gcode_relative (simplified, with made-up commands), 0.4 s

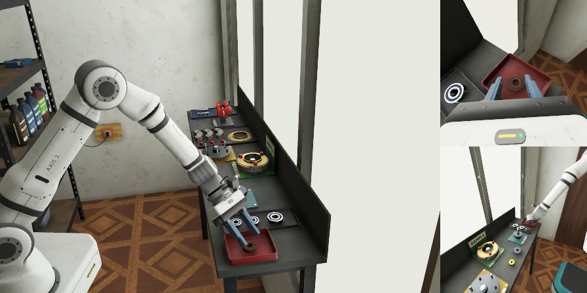R 595 207 40, 58 -40 -71, -57 -82 0, 48. Camera 635 -608 700, -11 90 -43, 99 10 -5

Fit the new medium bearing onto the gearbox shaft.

G91 G1 X5.3 Y40.8 Z20.4 A0.4 B0.4 C14.4 S47.9
